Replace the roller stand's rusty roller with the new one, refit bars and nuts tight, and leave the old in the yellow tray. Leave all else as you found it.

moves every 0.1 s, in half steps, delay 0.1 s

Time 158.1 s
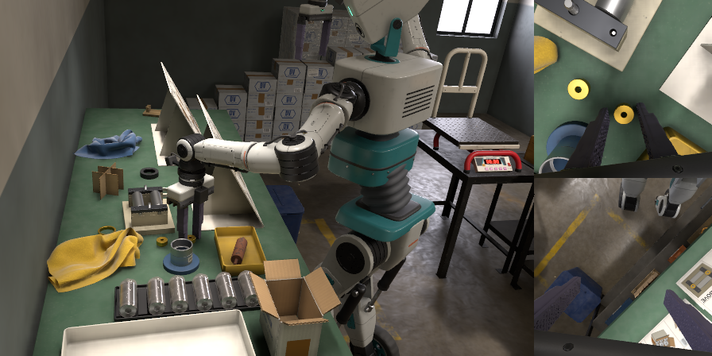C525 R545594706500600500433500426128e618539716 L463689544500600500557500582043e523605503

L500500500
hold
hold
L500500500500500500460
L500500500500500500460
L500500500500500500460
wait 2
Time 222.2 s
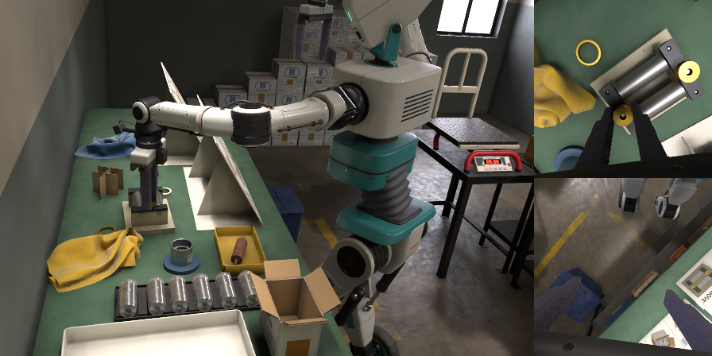C525 R545594706500600500433500426128e618541715 L434671557500600500538500592028e497594518

L500500498500618500500
L500500498500618500500
L500500498502616500500
L500500498500616500500
L500500498500618500500
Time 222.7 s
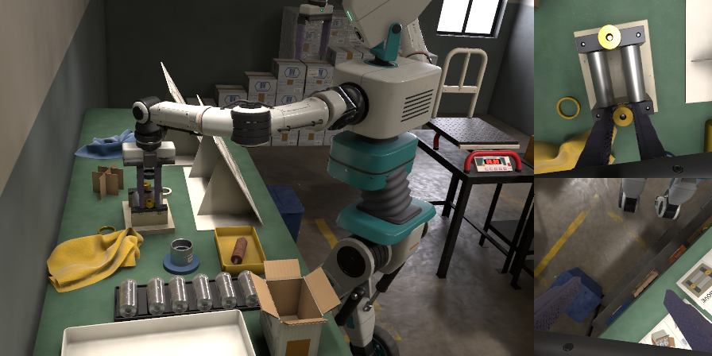C525 R545594706500600500433500426128e618541715 L434671557500600501600500508028e497594518

L500500498500618500500
L500500498500618500500
L498500498500618500500
L498500498500618500500
L498500498500610500511
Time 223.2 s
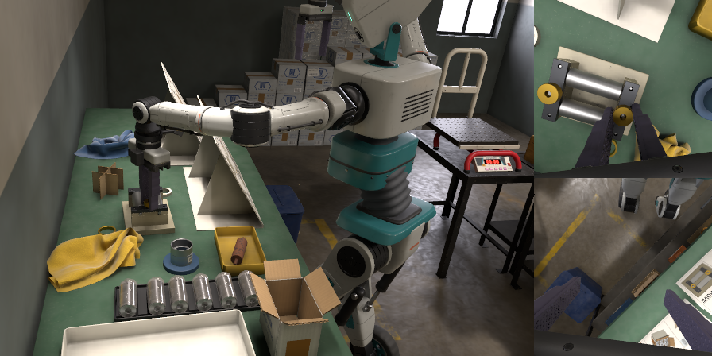C525 R545594706500600500433500426128e618541715 L434671557501600500551500414028e497594519

L498500498500568500500
L498500500500524500500
hold
L500500502500492500500
L502500500500450500500
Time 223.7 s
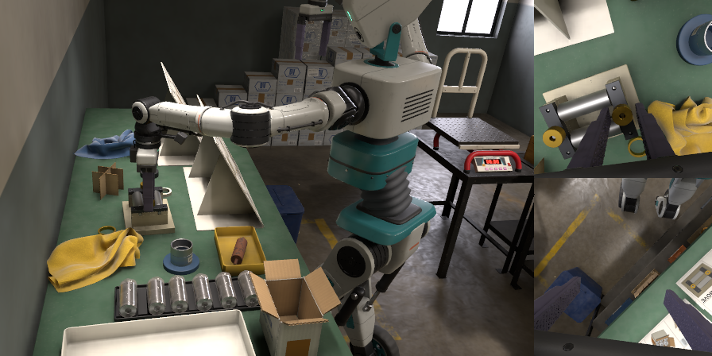C525 R545594706500600500433500426128e618541715 L433671557501600500513500401039e497595519

L502500500500406500500
L500500500500386500500
L500500500500384500500
L500500500500382500500
L500500500500382500500
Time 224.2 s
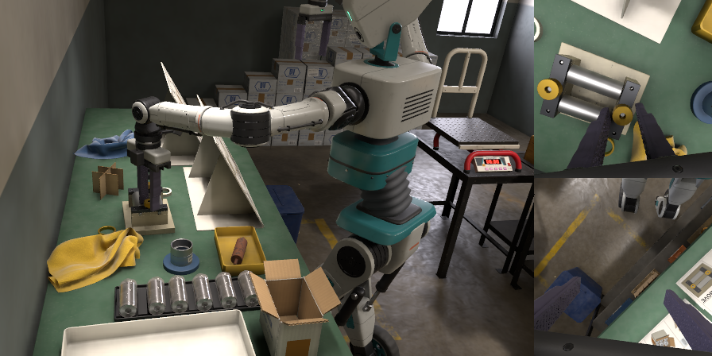C525 R545594706500600500433500426128e618541715 L434671557501600500586499448039e497594519

L500500502500382500500
L500500500500382500500
L500500500500384500500
L500500500500384500500
L500500500498382500500
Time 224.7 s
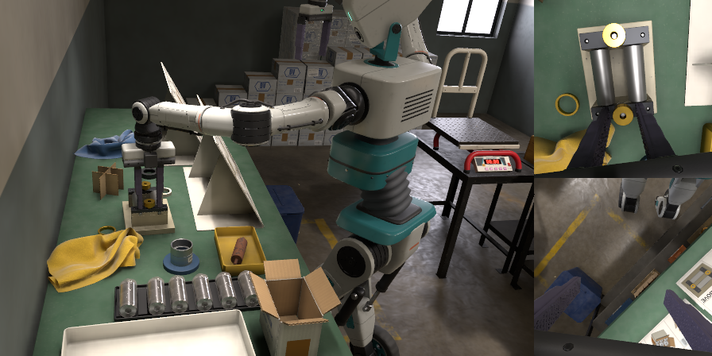C525 R545594706500600500433500426128e618541715 L434671557501600501585499553039e497594518

L498500500498382500500
L498500500500382502500e501506496
L500500500500382502500
L500498500500382500500
L500500500500382498500
